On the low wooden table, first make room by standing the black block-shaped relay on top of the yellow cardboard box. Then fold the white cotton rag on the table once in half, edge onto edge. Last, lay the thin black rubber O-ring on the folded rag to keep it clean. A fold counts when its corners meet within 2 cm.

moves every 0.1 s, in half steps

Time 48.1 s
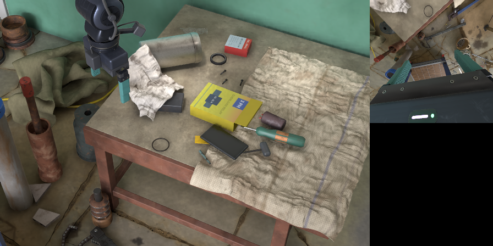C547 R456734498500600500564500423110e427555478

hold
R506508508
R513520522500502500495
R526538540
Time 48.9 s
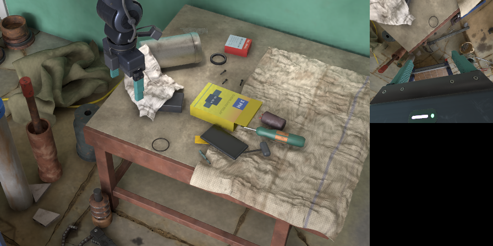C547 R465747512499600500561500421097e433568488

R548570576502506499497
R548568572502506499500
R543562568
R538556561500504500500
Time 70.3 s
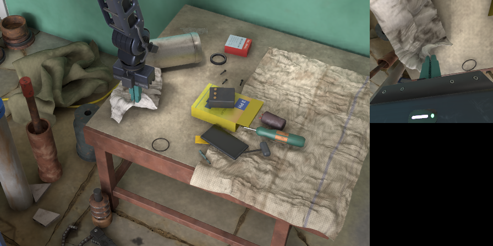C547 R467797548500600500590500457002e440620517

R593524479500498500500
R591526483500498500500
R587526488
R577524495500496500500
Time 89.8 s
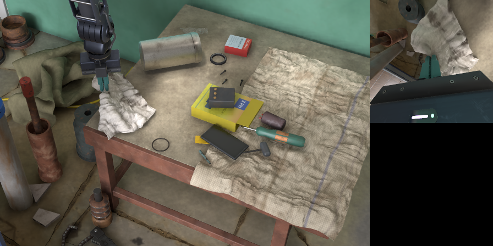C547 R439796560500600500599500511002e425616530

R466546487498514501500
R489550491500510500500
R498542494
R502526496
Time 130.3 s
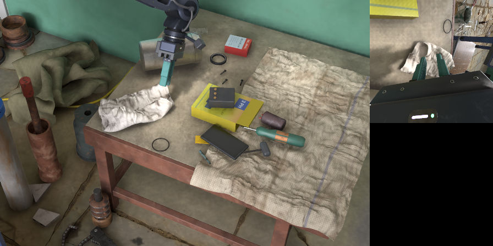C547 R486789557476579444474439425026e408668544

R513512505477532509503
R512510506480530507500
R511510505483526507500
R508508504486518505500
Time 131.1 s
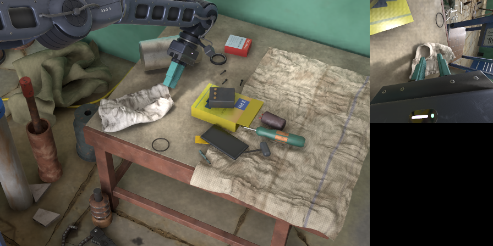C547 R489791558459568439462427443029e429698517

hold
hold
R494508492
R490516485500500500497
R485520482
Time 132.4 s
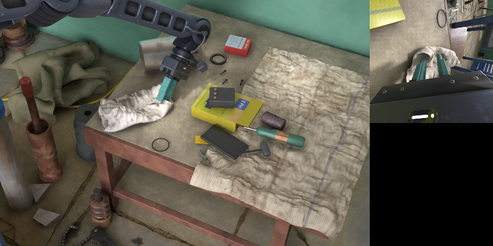C547 R484800551459568440463427443026e421690528

R499500498500500500488
hold
hold
hold
hold
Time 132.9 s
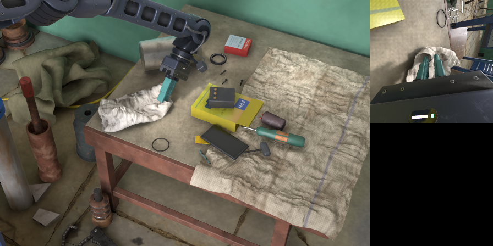C547 R483800551459568440463427443014e421690528

hold
R500498500500500500486
hold
hold
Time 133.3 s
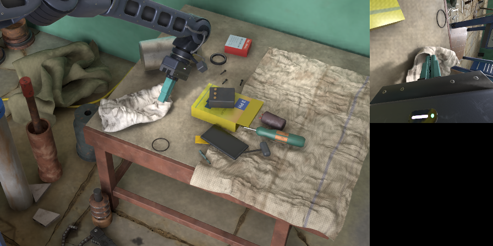C547 R483800551459568440463427443001e421690528

hold
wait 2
R502484499
R503468498
R502450496e480450534
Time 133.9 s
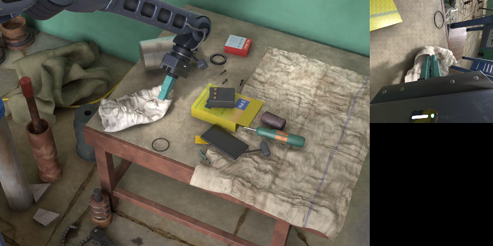C547 R484796550459568440462427443001e420687530

R502444496
R501440494
R504438495
R502444496
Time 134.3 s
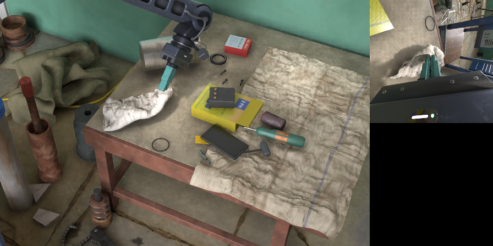C547 R484785549459568440462427443001e417676536

R502454496
R502472496
hold
hold
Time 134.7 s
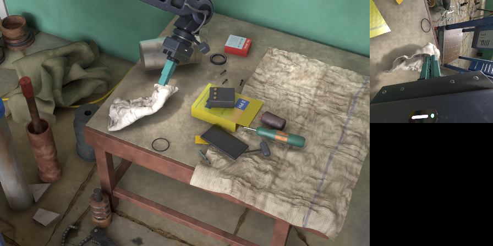C547 R484781549459568440463427443001e416670539

hold
hold
hold
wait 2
R494484502509492499500
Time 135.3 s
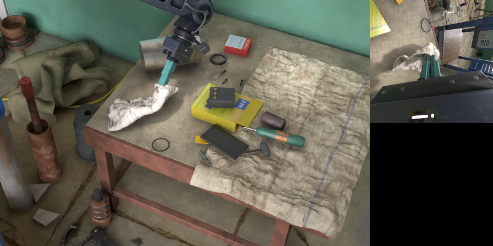C547 R484781549459568440463427443001e416670539

R488466504518484497500
R480448507525476497500
R481444504529474497500
R477440506532472497500e440378537
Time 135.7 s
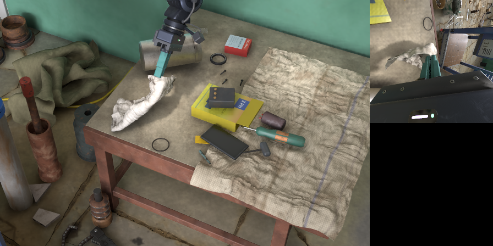C547 R481772550469578446471438427001e407654546

R477438506533474499500e446376528
R477440509533474499500
R476442507533474499500
R471448511534474500500
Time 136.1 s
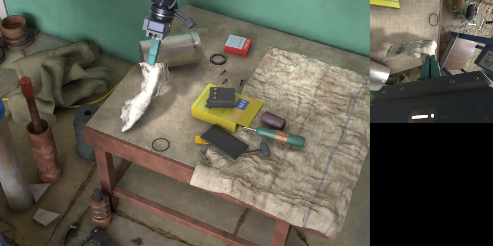C547 R477761551477589460484456412001e398631550

R467452509536476502500
R465456510535476505500
R461458510536478506500
R459464512536478509500
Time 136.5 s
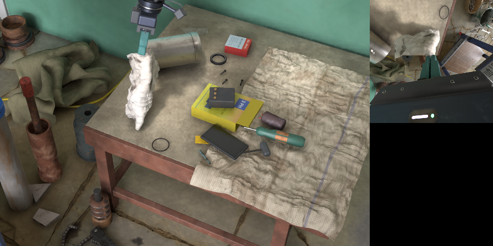C547 R470753553480595478499477403001e397610546

R459466512536480509500e522410455
R459468512534478510500e527416452
R456466511537480511500e533420445
R456466511537480511500e540422438
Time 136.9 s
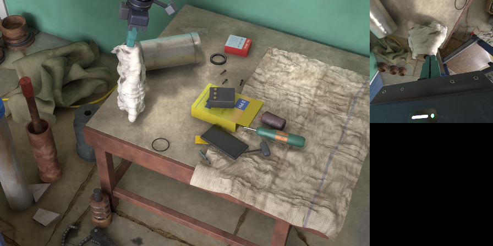C547 R462747555475597497513501401001e401594537

R456466511536480509500
R459466512533480509500
R464470508530482508500
R471476508525486507500
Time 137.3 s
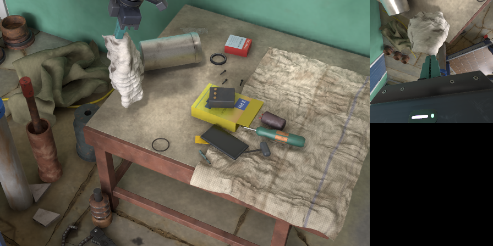C547 R455742557470594514525521406001e409582526

R477482506519490506500
R485488503511494505500
hold
hold
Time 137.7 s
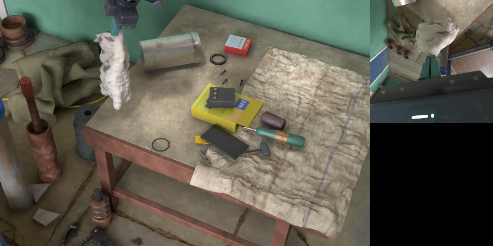C547 R452740558467593519527528408001e412578521

hold
hold
hold
hold
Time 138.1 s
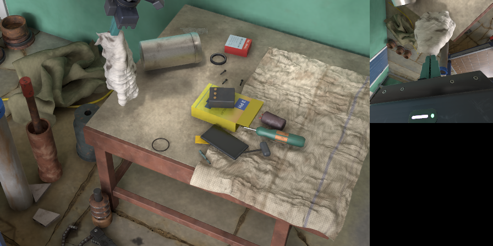C547 R452740558467593518527528408001e412578521

hold
hold
hold
hold
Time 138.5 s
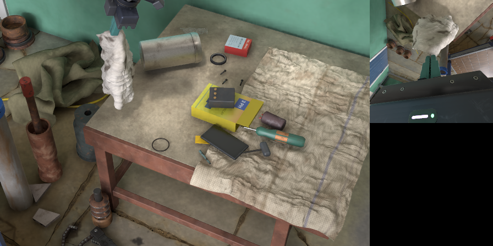C547 R452740558467593518527528408001e412578521

hold
R489502478498500497500
R477502453495500496500
R465502426491502494500
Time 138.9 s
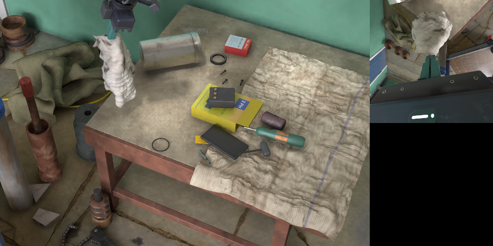C547 R450740552469593517528526407001e411577520

R460504416488502494500e478470493
R457504411488502494500e475470496
R454504407488502494500
R458504405488502494500
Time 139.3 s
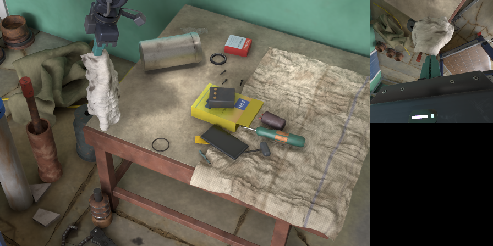C547 R442741536473596510527518405001e408571519

R457508408487502492500
R457518411484502492500
R456530413484502492500
R459544417481502491500e493522525
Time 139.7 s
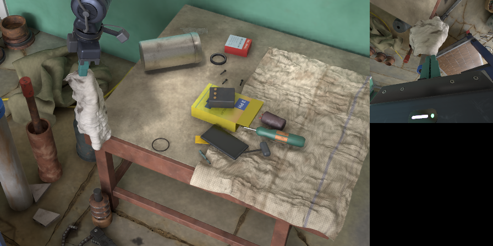C547 R434745519478598502526508404001e406569518

R464556420480502492500e495538535
R468568434480502492500e498556546
R478578447481502491500
R488590469483500493500
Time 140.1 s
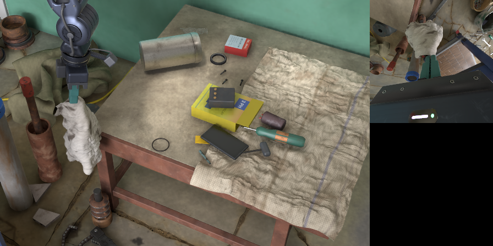C547 R429758508483598490525495403001e407578524

R498596490487498495500
R507596510489496498500
R514590524492494499500
R527578545493490500500e469598563
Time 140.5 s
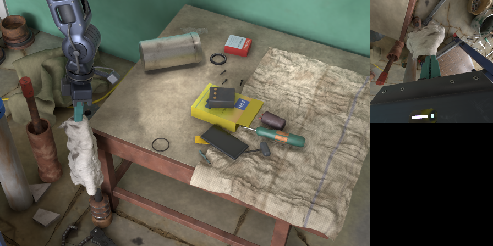C547 R430775510485597483528487405001e407596535

R535564561495486503500e461590559
R542552573497482507500e461580552
R544544577499480508500
R547538577500474510500
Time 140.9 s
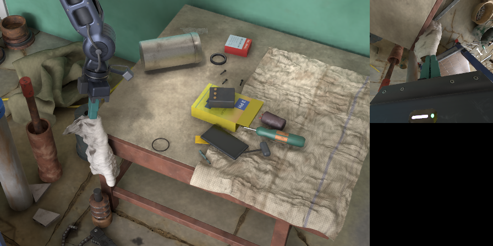C547 R438785523483596479539487409001e401612545

R549534573501470512500
R546528565504464512500
R544522555505462514500
R541516547506460513500
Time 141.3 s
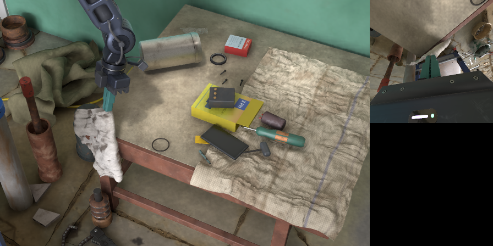C547 R446790534480595476559493420001e402621547

R537514542506460513500
R535510539506458513500e520528493
R536510538508458514500e520530493
R535512536506458515500e521532492
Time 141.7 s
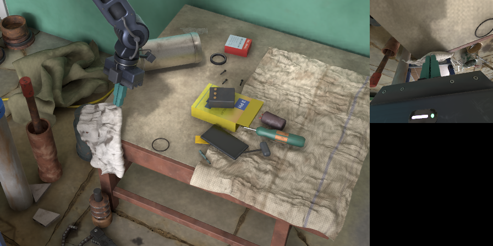C547 R453793542478594475579502438001e406627545

R535510536506460513500
R534510535506460513500
R536510534506460513500
R536510531508460514500
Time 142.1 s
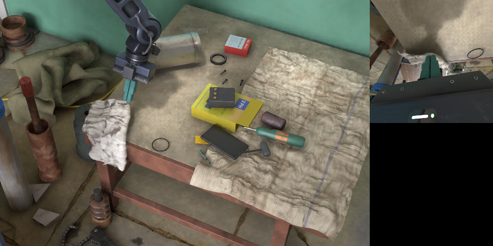C547 R460795548477593472591511461001e411632543

R533508530508460514500
R533508526509460516500
R533508526510460515500
R534506525510460515500
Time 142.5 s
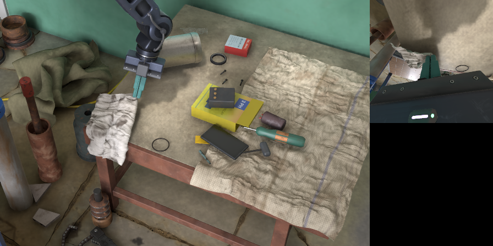C547 R466796553475592471597522486001e417637540

R533506523509460513500
R533508523508460514500
R533508523508460514500e521536485
R535508522509462513500e521536485
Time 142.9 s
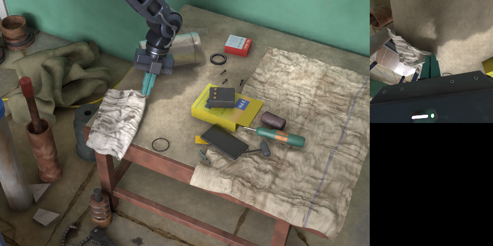C547 R472797557474592469594531512001e422643537

R533508519509462513500
R534508517510460515500
R533508516510460515500
R537510511509460513500
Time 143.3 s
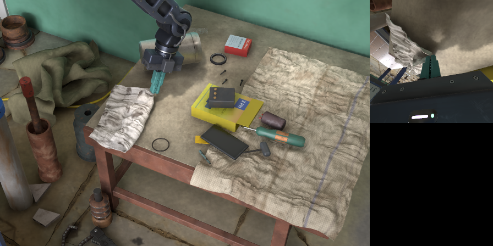C547 R478799560473591468585538537001e426650533

R535510512511460512500
R536512509511460512500
R535510507510462515500
R532510507509466513500
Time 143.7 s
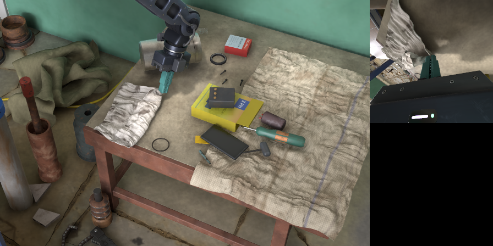C547 R485801562474591468569541560001e431656529

R529510504508470511500
R525506504507474507500
R517506503505480507500
R510504500502488503500
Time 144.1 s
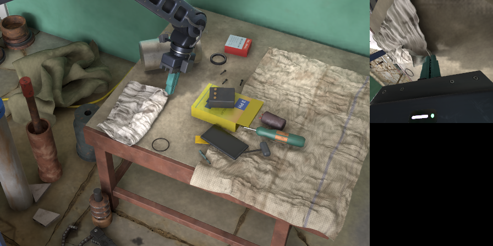C547 R489802563474591467557542571001e434662526

R506502501
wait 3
R500498500500500500517
hold
hold
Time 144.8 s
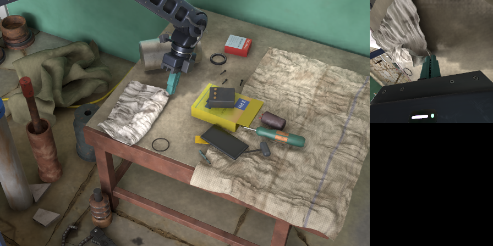C547 R490802563474591467556542572001e434663525

hold
hold
hold
R500498500
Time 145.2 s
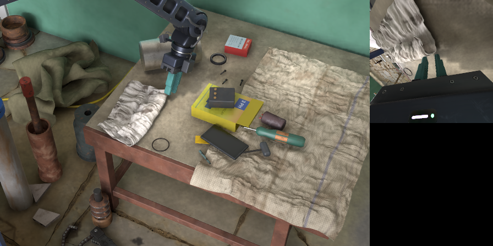C547 R490802563474591467556542572018e434663525

R505482507
R509462513500500500505
R515436521500502500500
R518424522500504500512
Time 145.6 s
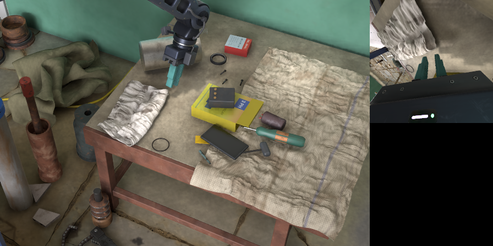C547 R491795565474591467556542571018e434659526

R513424508502516499500e504436502
R504434488502530499518
R495452472502540499500
R491466462502542499506
